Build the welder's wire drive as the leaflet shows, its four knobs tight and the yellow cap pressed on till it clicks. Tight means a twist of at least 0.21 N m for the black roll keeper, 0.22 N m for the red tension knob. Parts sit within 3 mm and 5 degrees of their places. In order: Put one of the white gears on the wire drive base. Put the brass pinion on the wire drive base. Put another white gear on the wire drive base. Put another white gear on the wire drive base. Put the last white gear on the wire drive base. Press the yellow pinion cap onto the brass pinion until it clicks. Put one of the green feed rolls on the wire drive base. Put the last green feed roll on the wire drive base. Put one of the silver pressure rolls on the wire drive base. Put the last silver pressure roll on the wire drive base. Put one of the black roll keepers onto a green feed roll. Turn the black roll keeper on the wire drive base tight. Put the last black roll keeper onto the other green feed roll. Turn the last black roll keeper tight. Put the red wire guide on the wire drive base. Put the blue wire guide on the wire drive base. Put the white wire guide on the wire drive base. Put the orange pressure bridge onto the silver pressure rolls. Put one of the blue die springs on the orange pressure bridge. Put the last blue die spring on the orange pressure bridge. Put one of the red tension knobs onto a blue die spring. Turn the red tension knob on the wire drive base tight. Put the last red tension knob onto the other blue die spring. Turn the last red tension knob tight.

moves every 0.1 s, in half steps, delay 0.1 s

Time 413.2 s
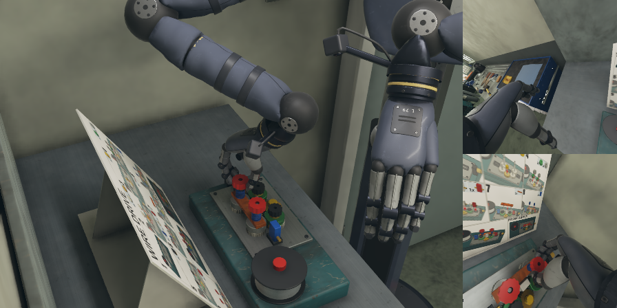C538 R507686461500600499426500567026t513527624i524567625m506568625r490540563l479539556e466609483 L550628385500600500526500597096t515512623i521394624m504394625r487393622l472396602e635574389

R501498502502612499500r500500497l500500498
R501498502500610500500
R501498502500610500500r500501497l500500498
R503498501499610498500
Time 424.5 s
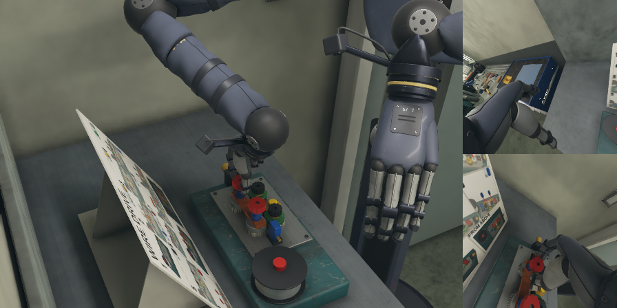C538 R507687461501600500465500594036t515521624i524572625m506572625r490540562l478539557e466609486 L550628385500600500526500597096t515512623i521394624m504394625r487393622l472396602e635574389

R500498500501388502500t500505500i500496500m500496500r500500503l500500502
R500498500500388500500i500495500m500495500
R501500502498396501500t500505500i500495500m500495500
R501500502498436501500t500501500i500499500m500499500
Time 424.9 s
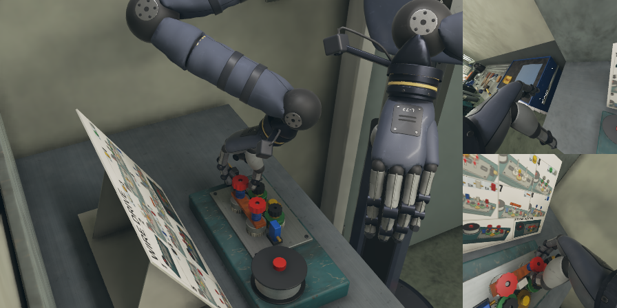C538 R507687461501600501407500538030t515524625i524569626m506570625r490540565l478539560e466610484 L550628385500600500526500597096t515512623i521394624m504394625r487393622l472396602e635574389

R502500499500486500500t500507498i499496499m500497499l501500499
R501500497500544500500t501515496i499492498m500494498r500500497l501500497e505506485
R501500497500588500500t501520494i499489497m500491497
R500500500500608500500r500500497l501500497
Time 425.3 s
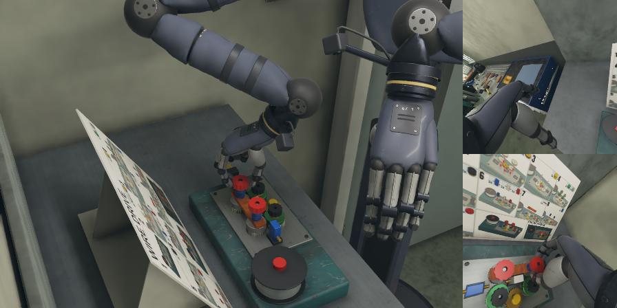C538 R507687461501600500403501524027t514526624i524569625m506568625r490540565l479539559e466609485 L550628385500600500526500597096t515512623i521394624m504394625r487393622l472396602e635574389

R500500500500612500500t504519494i498489497m499490496r500500497l501501497
R501498502500614500500t504519495
R501500502502614499500r500500497l500500498
R501500502502612499500m500491497r500501497l500500498
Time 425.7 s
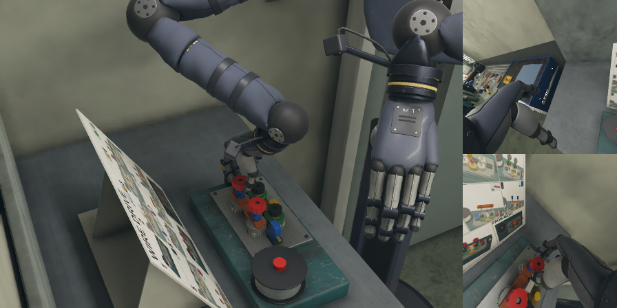C538 R507687461500600499450500587026t515527624i524568625m506567625r490540561l479540555e466610485 L550628385500600500526500597096t515512623i521394624m504394625r487393622l472396602e635574389

R501498502500610500500e485472538
R501498502499610498500r500501498l500501498
R501500502499610498500
R501500502499610498500
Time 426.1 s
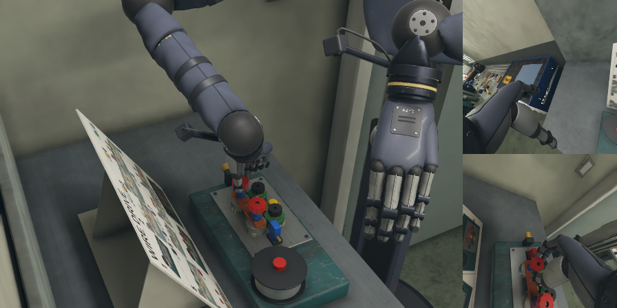C538 R507687461500600500529500596026t515527624i524568625m506567625r490541558l479540553e463605493 L550628385500600500526500597096t515512623i521394624m504394625r487393622l472396602e635575389

R503498503500610500500m500492497r500501499l500501499
R503498503500612500500
R503500503499612498500
R503500503497610499500r499501499
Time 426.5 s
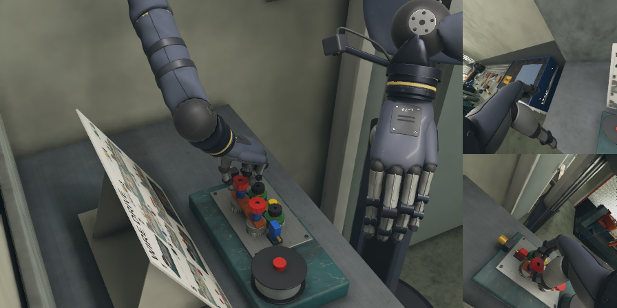C538 R506687461500600501590500544026t515526624i524567625m506566625r490542557l478541551e461596507 L550628385500600500526500597096t515512623i521394624m504394625r487393622l472396602e635574389

R503498503498602501500
R503498501500564500500
R503498501499524498500
hold
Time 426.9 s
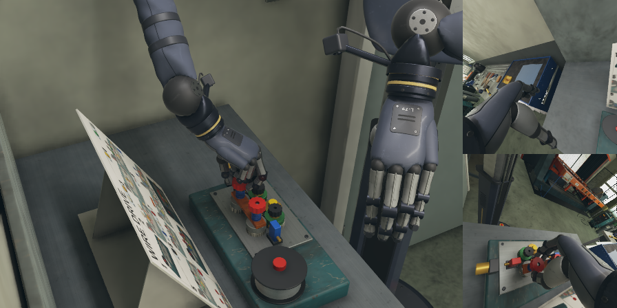C538 R506687461500600501597501477026t514526624i524567625m506567625r489542556l478541551e461585516 L550628385500600500526500597096t515512623i521394624m504394625r487393622l472396602e635574389

hold
hold
hold
R504500500500498500500t501510498i499495499m500496499
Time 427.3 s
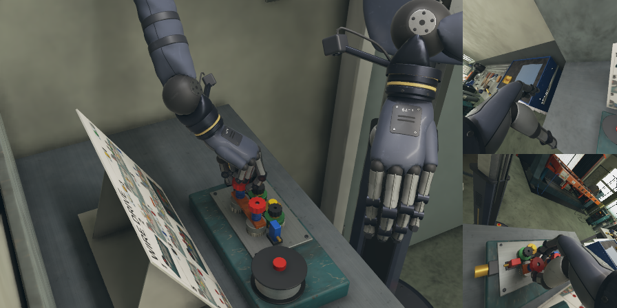C538 R506687461500600500597500475026t514526624i524567625m506567625r489543556l478541551e461584517 L550628385500600500526500597096t515512623i521394624m504394625r487393622l472396602e635574389

R504500500500490500500t501500500i500501500m500499500
R504498500500452500500t500499500i500502500m500502500
R503500501500412500500t500498500i500503500m500503500
R502500499500392500500t499498500i500504500m500504500
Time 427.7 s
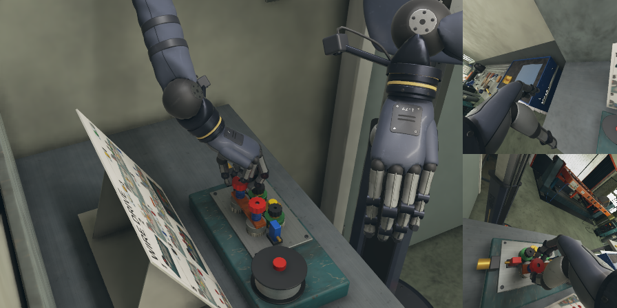C538 R507687461500600500600500498030t516523625i524569625m506568625r489543556l478541551e461587515 L550628385500600500526500597096t515512623i521394624m504394625r487393622l472396602e635574389

R501500497500388500500e502560435
R501500497500386500500t499499499m500502500
R499500498501386502500t499500499
R500500500501388502500r500499501l500499501
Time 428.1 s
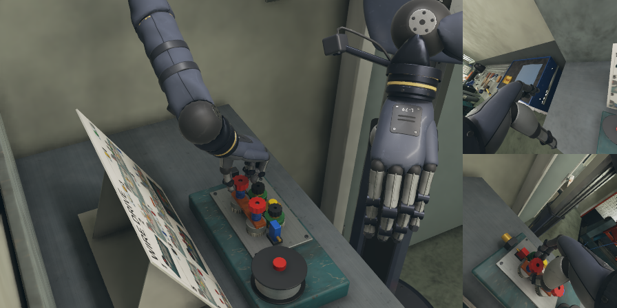C538 R507687461501600500570500572036t515521624i524572625m506571625r489543556l478541551e462599503 L550628385500600500526500597096t515512623i521394624m504394625r487393622l472396602e635574389

R500500500501388502500m500501500r501497503l500499504
R497500499501386502500t501500500r500498506l500499503
R497500499501386502500l501499506e513524450
R499500498499388503500r500500503
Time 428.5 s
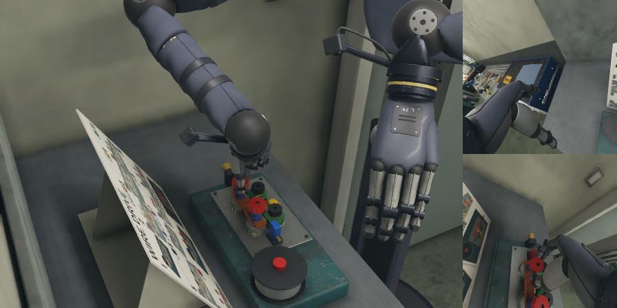C538 R507687461501600500495500600036t515521624i524572625m506572625r490540561l478540555e465608491 L550628385500600500526500597096t515512623i521394624m504394625r487393622l472396602e635574389

R502500499499388503500r500500502l501499504
R502498499501388502500r500500502
R500498500501386502500t500503500i500496500m500496500r500500503
R500500500498386501500t500504500i500495500m500495500
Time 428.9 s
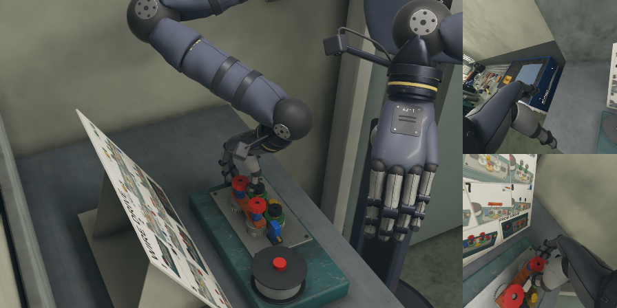C538 R507687461501600500424500565036t515521624i524572625m506572625r490540564l479539559e467611485 L550628385500600500526500597096t515512623i521394624m504394625r487393622l472396602e635574389

R500500500498396501500
R500498500500436500500t500503500i500501500
R502498499501484502500t500503501m500501500
R502500499500536500500t500501500i499498500m500499500e505506485
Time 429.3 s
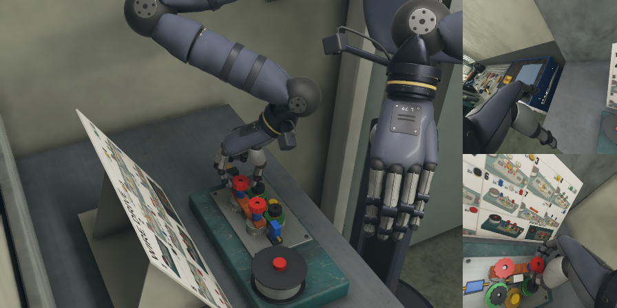C538 R507687461501600500401501511030t515524624i524570625m506568625r490540566l479539559e465609487 L550628385500600500526500597096t515512623i521394624m504394625r487393622l472396602e635574389

R501500497500574500500t500507498i499494499m500495498r500501499l500500499
R499500498500592500500t501510497i499492498m500493498r500500497l501500497
R501500502500594500500t502512497i499492498m500492497
R501500502500594500500t502513496i499492498r500500497
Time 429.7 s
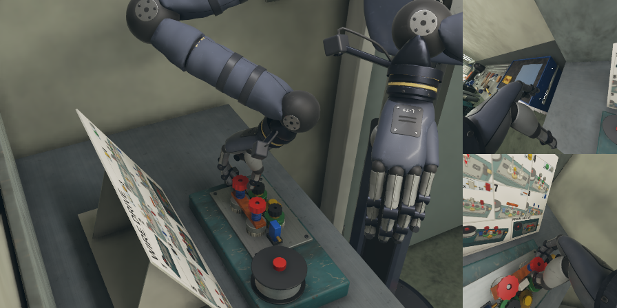C538 R507687461500600500420500560027t514526624i524568625m506568625r490540564l479539558e466610484 L550628385500600500526500597096t515512623i521394624m504394625r487393622l472396602e635574389

R501500502500594500500t502515496i499491498m500492497r500500497l501500497
R503500501502594499500t502517495m500492497
R503498501502594499500t503518495i499490498m500491497r500500497
R501498502499594498500r500501497l500500498
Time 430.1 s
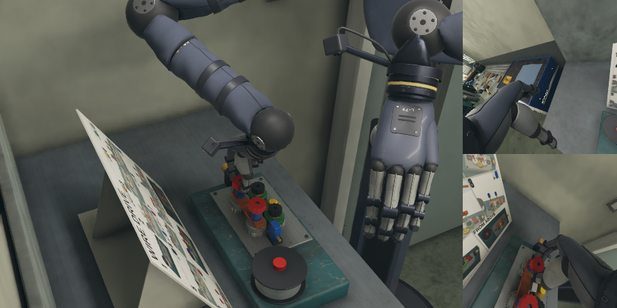C538 R507687461500600500468500595026t515526624i524568625m506567625r490540561l479539555e466610487 L550628385500600500526500597096t515512623i521394624m504394625r487393622l472396602e635574389

R503500501499592498500
R503498501500592500500e488468539
R503498501500588500500t506518495r500501498l500501499
R503500501500556500500
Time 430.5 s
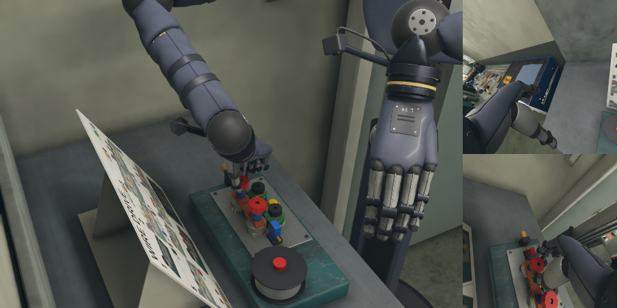C538 R506687461500600500543500590026t511526623i525566625m507568625r490541558l479539553e464606495 L550628385500600500526500597096t515512623i521394624m504394625r487393622l472396602e635574389

hold
Rt510519495r499501499l500501499
hold
Rt508514497i498494498m499493498
Rt503505499i499498499m500498499r501500500
R501498502500496500500t500499500i500501500m500501500l500499501
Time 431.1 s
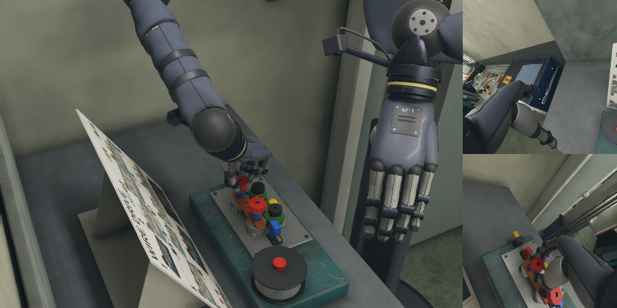C538 R507687461500600501557500582025t511526623i525566625m506567625r490542556l478541551e463603498 L550628385500600500526500597096t515512623i521394624m504394625r487393622l472396602e635574389

Rt500498500i500502500m500503500
R501500502498502501500t500497500i500503500m500504500
R501500502498532501500i500503500
R500500500500566500500t501498500
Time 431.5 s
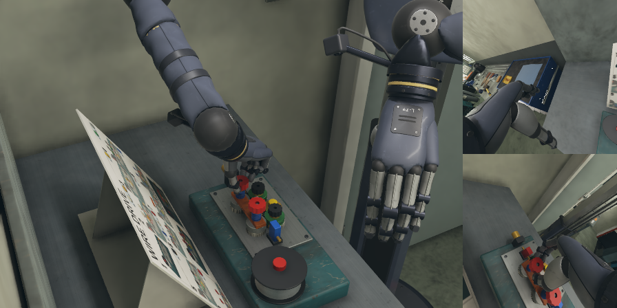C538 R507687461500600500557500582031t510523624i525569625m506569625r491542556l478540552e463603498 L550628385500600500526500597096t515512623i521394624m504394625r487393622l472396602e635574389

R498500501499584498500i500502500m500501500r500499501
R498500501499582498500t505504501i498496500m500496500r499498510l501499508
R500498500500554500500i498495500
R502498499500522500500m500496500
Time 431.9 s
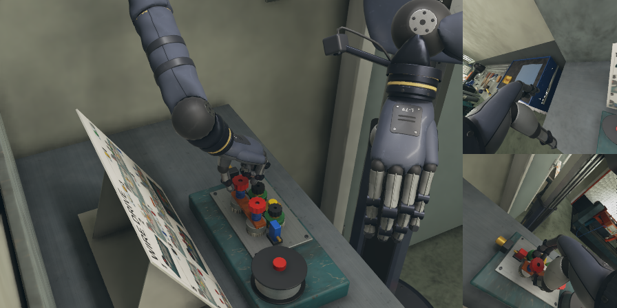C538 R507687461500600500591500542033t511522624i525570625m506571625r491540559l478539554e461596507 L550628385500600500526500597096t515512623i521394624m504394625r487393622l472396602e635574389

R502500499500506500500t502499500i499500500m500496500
R502500499500504500500m500496500
R500500500498504501500t501503500i500499500m500501500
R498500501498508501500t502520495i499491498m500494497r500501498l500500498
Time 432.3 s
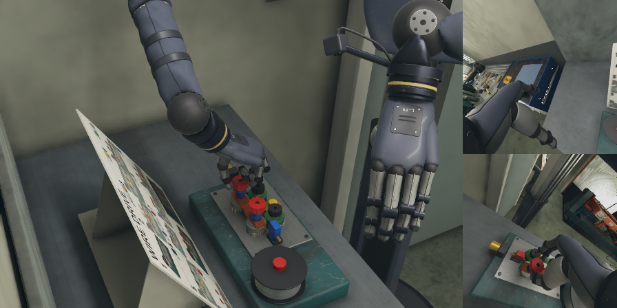C538 R507687461500600501595500532030t514522625i523568625m506566625r490540566l479539560e461594509 L550628385500600500526500597096t515512623i521394624m504394625r487393622l472396602e635574389

R499500503500524500500t503533489i499485495m499488494r500500497
R501500502499540498500t504533488i498483495m499486494r500500497l501500497
R503498501499548498500t506533488i498483495m499485494r500500497l501501497
R502498499500550500500t509536485i497482494m499483493r500500497
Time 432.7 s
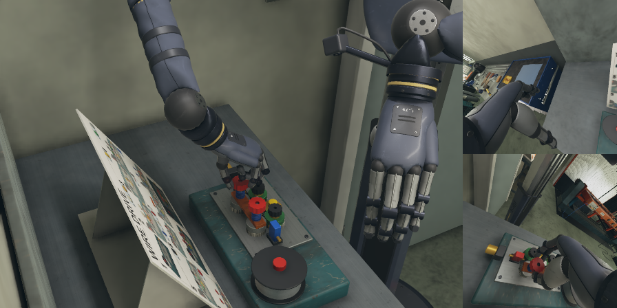C538 R506687461500600500599500516025t511526624i524566625m506566624r490540564l479539558e461591512 L550628385500600500526500597096t515512623i521394624m504394625r487393622l472396602e635574389

R502498499500550500500t512540482i497481493m499480491r500500497l501500498
R502498499500548500500t514542480i496480492r500500497l500500498
R502498499500530500500t516541481m500480491l500500498
R502498499498512501500t518541481r500501497l500500498
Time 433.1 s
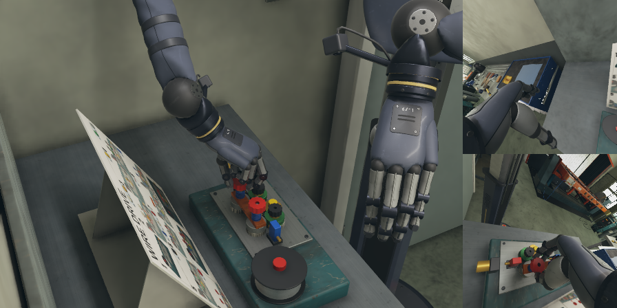C538 R506687461500600501598500480022t505528623i525564625m505566624r490540560l479540555e461585516 L550628385500600500526500597096t515512623i521394624m504394625r487393622l472396602e635574389

hold
Rt520541480i495480492m499479490r500501498l500501498
R502498499500500500500t516532488i496485494m499484493l500501499
R502498499500498500500t506512497i499495498m500494498r500500501l500500501
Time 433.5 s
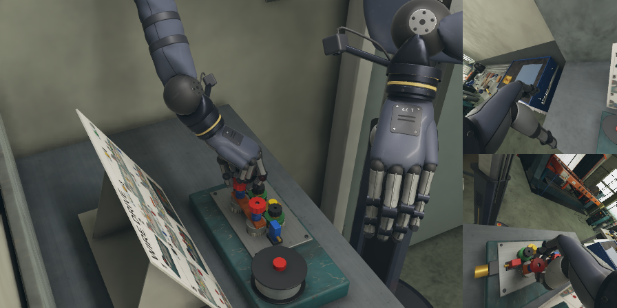C538 R507687461500600500597500476022t505528623i525564625m507566624r490541557l479540552e461584517 L550628385500600500526500597096t515512623i521394624m504394625r487393622l472396602e635574389

R502498499500496500500t499500500i501500500m500501500
R502498499500494500500t499498500i501502500m500502500
R500498500500492500500t500498500i500503500m500503500
R500500500501492502500t500497499i500504500m500504500
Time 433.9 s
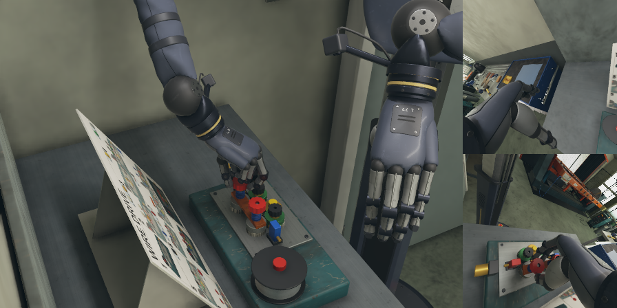C538 R507687461501600500598499479027t505525623i526565625m506567625r490541558l478540553e461585516 L550628385500600500526500597096t515512623i521394624m504394625r487393622l472396602e635574389

R500500500501492502500t506492500i499508500m500508500r500500502l501499502
Rt508494501i499506501m500505501r500499504l500499504
Rt508497501m500502500
Rt505501501i499501500r500499503l500500503
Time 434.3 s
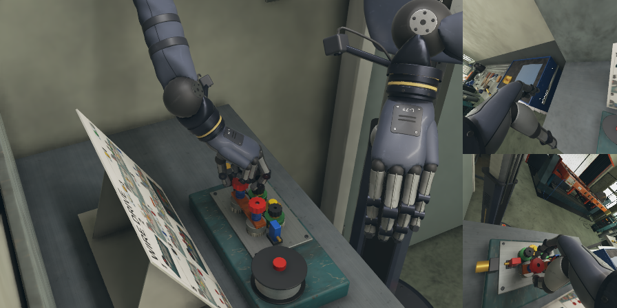C538 R507687461500600500599500484040t510518623i525573625m506574625r490540560l479539555e461586516 L550628385500600500526500597096t515512623i521394624m504394625r487393622l472396602e635574389

Rr500500502
Rr500500502l501500502
Rr500500502
R500490500t501495500i500506500m500505500
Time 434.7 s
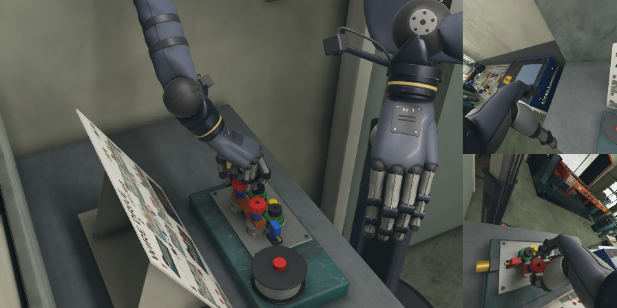C538 R507687461500600500599500484039t514519624i524574625m506574625r490540564l479539559e461586516 L550628385500600500526500597096t515512623i521394624m504394625r487393622l472396602e635574389

R500470500r500500502
R498452507
R494440522
R483438545
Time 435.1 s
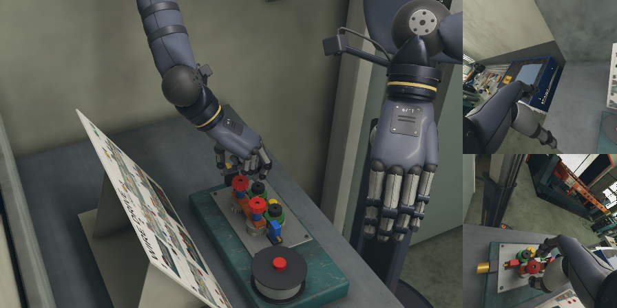C538 R506680462500600500599500484049t515515624i524579625m506579625r490540566l479539559e462582518 L550628385500600500526500597096t515512623i521394624m504394625r487393622l472396602e635574389

R474446570e525418557
R466460589e532418560
R462470599
R459482602
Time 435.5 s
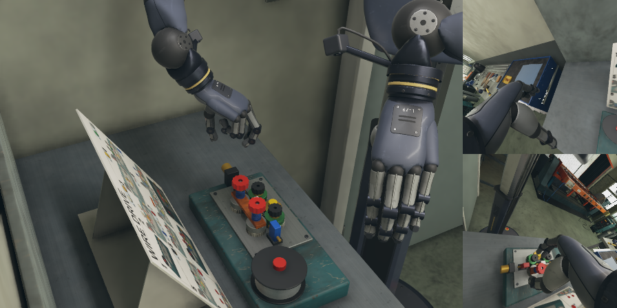C538 R500669477499600500599500484050t515515624i524579625m506579625r490540566l479539559e466565528 L550628385500600500526500597096t515512623i521394624m504394625r487393622l472396602e635574389

R460494600
R465508585
R474524564
R484532541
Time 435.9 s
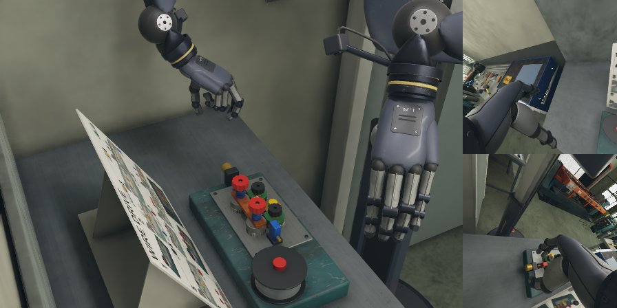C538 R492669497500600500599500484050t515514624i524579625m506579625r490540566l479539559e473554537 L550628385500600500526500597096t515512623i521394624m504394625r487393622l472396602e635574389

R493532520
R497522508
hold
hold
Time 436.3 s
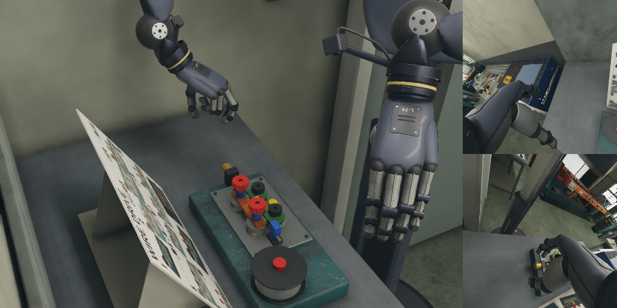C538 R490675501500600500599500484050t515514624i524579625m506579625r490540566l479539559e472557536 L550628385500600500526500597096t515512623i521394624m504394625r487393622l472396602e635574389

hold
hold
R500500500
R497500499
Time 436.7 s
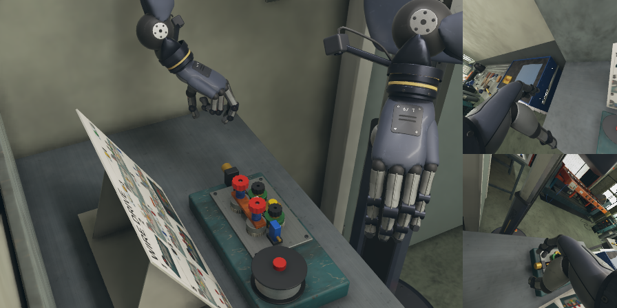C538 R491674501500600500599500484050t515514624i524579625m506579625r490540566l479539559e472557536 L550628385500600500526500597096t515512623i521394624m504394625r487393622l472396602e635574389

hold
hold
hold
hold
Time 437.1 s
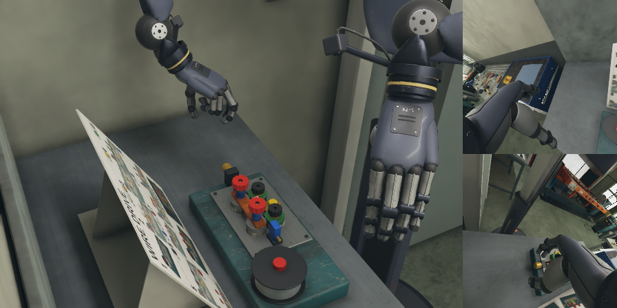C538 R490674501500600500599500484050t515514624i524579625m506579625r490540566l479539559e472557536 L550628385500600500526500597096t515512623i521394624m504394625r487393622l472396602e635574389

hold
hold
hold
hold
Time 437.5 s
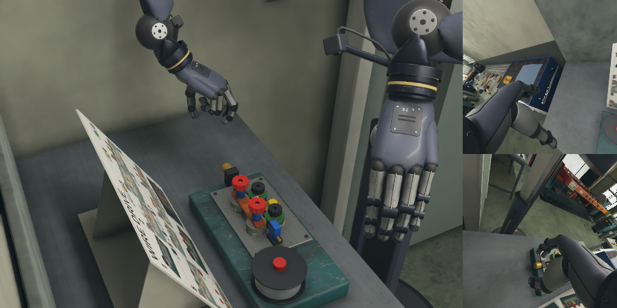C538 R490674501500600500599500484050t515514624i524579625m506579625r490540566l479539559e472557536 L550628385500600500526500597096t515512623i521394624m504394625r487393622l472396602e635574389

hold
hold
hold
hold
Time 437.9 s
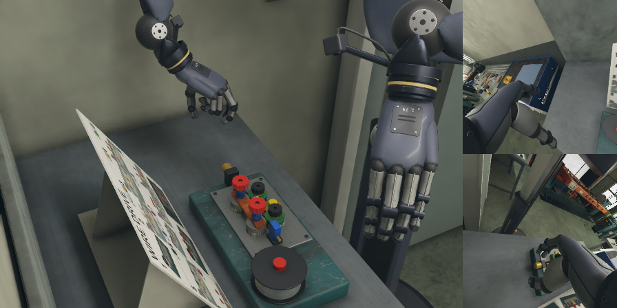C538 R490674501500600500599500484050t515514624i524579625m506579625r490540566l479539559e472557536 L550628385500600500526500597096t515512623i521394624m504394625r487393622l472396602e635574389

done
